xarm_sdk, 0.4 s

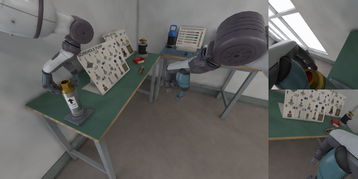R 616 -125 211, -1 1 -100, 90 43 0, 16, tips 21 33 153, 23 84 155, 9 54 93. L 645 346 199, 0 -1 -100, 59 -81 1, 53, tips 21 -19 153, 33 -92 155, 9 -92 155. Base. Camera 252 7 493, 80 6 -60, 7 -100 0
right.set_servo_cartesian([616.4, -124.8, 211.4, -179.8, -0.4, 115.2])
right.set_gripper_position(111)
right.move_thumb(21.0, 32.9, 153.0)
right.move_index(23.0, 83.6, 154.6)
right.move_middle(8.9, 54.3, 93.1)
left.set_servo_cartesian([645.0, 345.5, 198.9, 179.3, 0.2, 35.8])
left.set_gripper_position(378)
left.move_thumb(21.2, -18.8, 153.5)
left.move_index(33.4, -91.9, 154.7)
left.move_middle(8.6, -92.2, 154.8)
base.move(0.0, 0.0, 0.0)

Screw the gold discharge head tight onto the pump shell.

right.set_servo_cartesian([616.7, -125.3, 211.1, -179.8, -0.5, 115.2])
right.set_gripper_position(108)
right.move_thumb(21.1, 32.8, 153.1)
right.move_index(23.0, 83.1, 154.6)
right.move_middle(8.8, 54.3, 93.3)
left.set_servo_cartesian([645.3, 345.7, 198.5, 179.5, 0.2, 17.3])
left.set_gripper_position(251)
left.move_thumb(23.4, -49.1, 147.1)
left.move_index(32.4, -78.0, 152.2)
left.move_middle(8.7, -78.2, 150.7)
base.move(0.1, 0.1, 0.0)
